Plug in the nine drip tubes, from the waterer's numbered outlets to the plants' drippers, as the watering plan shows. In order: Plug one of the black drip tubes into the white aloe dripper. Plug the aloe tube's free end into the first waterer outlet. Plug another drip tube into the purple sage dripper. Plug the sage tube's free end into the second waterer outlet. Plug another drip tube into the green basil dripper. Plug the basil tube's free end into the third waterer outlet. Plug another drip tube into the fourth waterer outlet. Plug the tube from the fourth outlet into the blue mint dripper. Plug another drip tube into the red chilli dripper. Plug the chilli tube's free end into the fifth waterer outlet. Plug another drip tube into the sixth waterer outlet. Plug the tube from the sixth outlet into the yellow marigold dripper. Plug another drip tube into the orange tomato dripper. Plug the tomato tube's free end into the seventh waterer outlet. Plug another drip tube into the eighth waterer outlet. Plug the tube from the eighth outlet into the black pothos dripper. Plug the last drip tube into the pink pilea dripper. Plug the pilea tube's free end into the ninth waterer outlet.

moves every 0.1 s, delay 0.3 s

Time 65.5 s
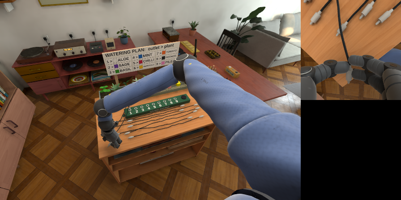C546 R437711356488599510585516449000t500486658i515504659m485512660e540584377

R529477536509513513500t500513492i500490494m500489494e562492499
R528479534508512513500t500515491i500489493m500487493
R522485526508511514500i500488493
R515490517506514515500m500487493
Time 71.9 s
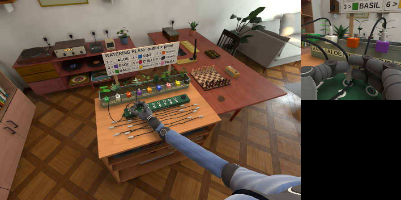C546 R471708436438505578578500562000t500486659i515504660m485511660e599676292

hold
hold
hold
hold
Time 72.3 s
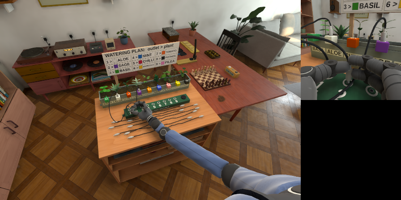C546 R471708436438505578578500562000t500486659i515504660m485511660e599676292

R499501498501500499500
R499503498
R498505498501500499500t500509495i500494496m500492496
R499507499500500498500t500510494i500492496m500491496
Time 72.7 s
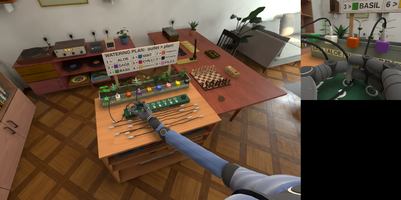C546 R471708436438505578578500562000t500486659i515504660m485511660e599676292

R499508499t500512493i500491495m500490495
R500509498t500513492i500490494m500488494
R500508498t500515490i500489492m500487493
R500506499t500516490i500488492m500486493
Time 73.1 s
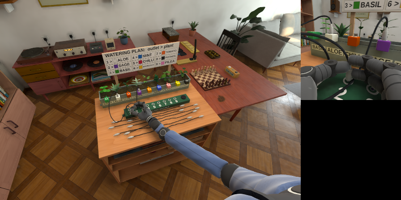C546 R471709436438506578578497562000t500486659i515503660m485511660e599676293

hold
hold
R500503499t500514491i500491493m500488493
R500500498t500505496i500502497m500497497
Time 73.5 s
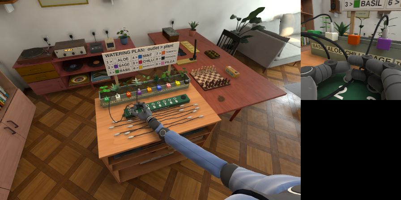C546 R471710436438505578578498563000t500486659i515503660m485511660e598677293

R502499495t500495499i500514499m500507499
R506498492t500491500i500517500m500510500e510497497
R516495488500500497500t500490500i500517501m500511500
R525489487499500493500i500509501m500509501
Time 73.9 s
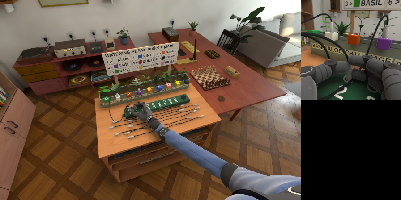C546 R471710435438506578578498563000t500486659i515505659m485512660e598676293

R536484491498499488500t500498500
R544480496497498483500e555471508
R550483497496497481500m500499500e558464512
R551486497496497481500m500498500e555461512
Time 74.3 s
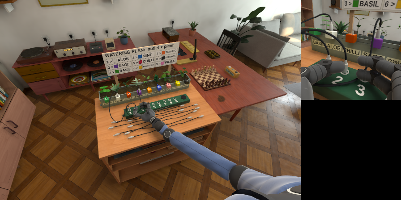C546 R479708431438512578578493562024t500476659i515522660m485523660e607674290

R551489496495496481500m500497500e552459511
R551491495495496481500e549458511
R552492495495495482500e545457511
R552494494495494482500e541456511
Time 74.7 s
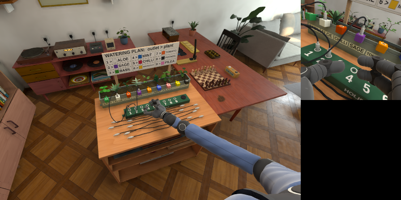C546 R500703429442532575571476566024t500477659i515522660m485523660e629661293

R552494495494494482500e538455512
R552495494494493482500
R552495494494492482500
R552496494493492482500
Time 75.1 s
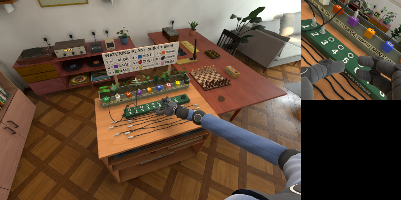C546 R522701427448551568559464572023t500477659i515522660m485521660e648644297

R552497494492492483500
R551496495492492483500e517463512
R552497495492491483500e514465513
R552498494492490484500e511469512
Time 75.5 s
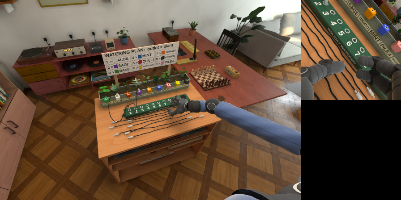C546 R544700424457569558540457581023t500477659i515522660m485521660e661626300

R552500494491490484500
R551501494491490485500
R550503494490490485500
R550506494490489485500
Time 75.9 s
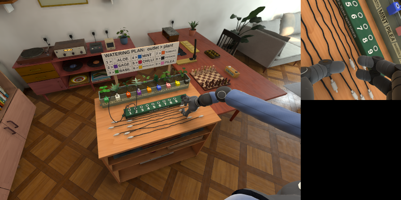C546 R566700422467583545519459589023t500477659i515522660m485521660e668612303

R547512495490489486500
R542520495489489487500
R528527497488488487500i500499500
R514530499489488487500
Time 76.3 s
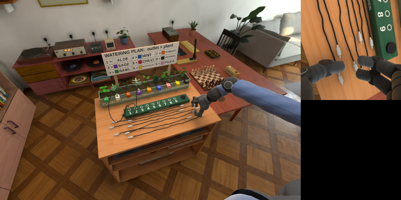C546 R588703419480593530497469595023t500477659i515522660m485521660e669604307

R502528501489489488500e466513538
R498523501489489489500e465506541
R497515501491491491500e472500535
R498508500494495494500e480498525
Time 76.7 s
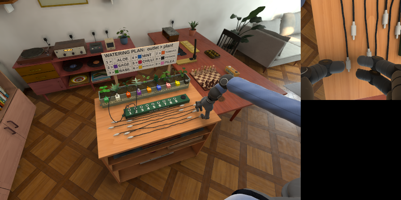C546 R599715418493599513477486596022t500477659i515521660m485521660e663606315

R499502499497498497500e489499513
hold
R499499499
hold
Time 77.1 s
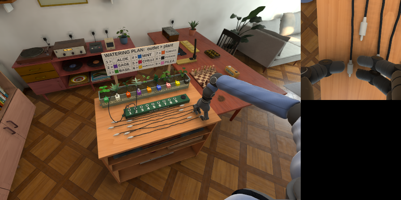C547 R600722417503600501466500594022t500477659i515521660m485521660e653607327

hold
hold
R499502499e498499503
R499506499e497498504
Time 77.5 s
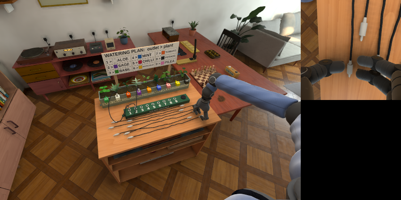C546 R599722418503600501465500594022t500477659i515521660m485521660e652606329

R499510499e497497505
R499511499t500504500i500496500m500496500e496499505
R499508499t500505500i500495500m500495500
R499505499m500495500
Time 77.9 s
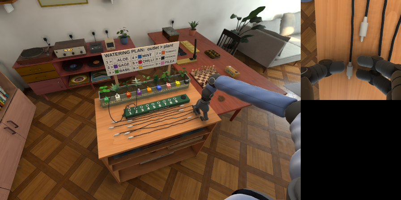C546 R599724418503600501465500594022t500477659i515521660m485521660e652606330

Rt500504500i500495500m500495500
Rt500503500i500496501m500495500
R500500498t500503500i500496501m500495500
Rt500504500i500496501m500495500
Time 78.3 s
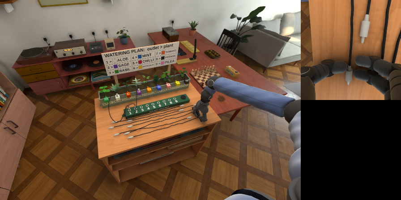C546 R599728418503600501465500594013t500481659i515517659m485517660e651606331

Rt500504500i500496501m500498500
Rt500499500i500495501m500500499
Ri500495500
Ri500495500
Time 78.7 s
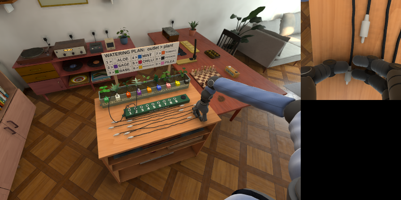C546 R599728418503600501465500594005t500485659i515512660m485512661e651606331

Ri500495500
Ri500495500
R499497498t500503499i500499500m500498500
R499494498t500509496i500495497m500494497
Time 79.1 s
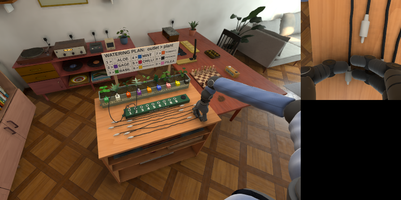C546 R599728418503600501466500594004t500483659i515507660m485513660e651606331

R500488499t500515492i500491494m500489495
R500484499t500516490i500489492m500487493
R499488499i500489493
Rt500514492
